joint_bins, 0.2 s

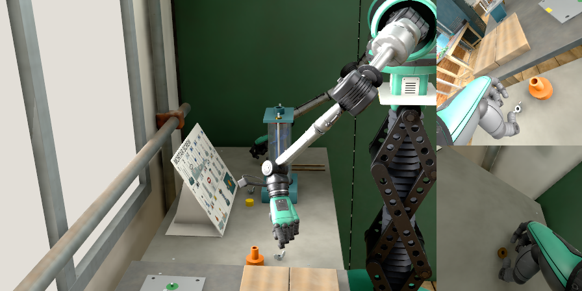R joints 24 23 -42 53 3 -35 55, 523 -261 21, 0 0 -100, 97 -25 0, 20, tips 17 23 106, 17 72 107, 6 43 74, -10 40 66, -21 39 60. L joints 45 53 -93 65 50 -71 145, 348 502 50, 0 0 -100, 36 -93 0, 19, tips 17 -23 106, 17 -70 108, 7 -44 74, -10 -40 66, -22 -39 60. Torso joints 444. Base. Camera 165 1783 795, 25 -91 -32, -97 -25 -5

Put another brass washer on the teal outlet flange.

133 119 128 105 123 141 130 53 128 128 128 128 128 128 128 128 128 128 128 128 128 128 128 128 128 128 128 128 128 128 50 128 128 128 128 128 128 128 128 128 128 128 128 128 128 128 128 128 128 128
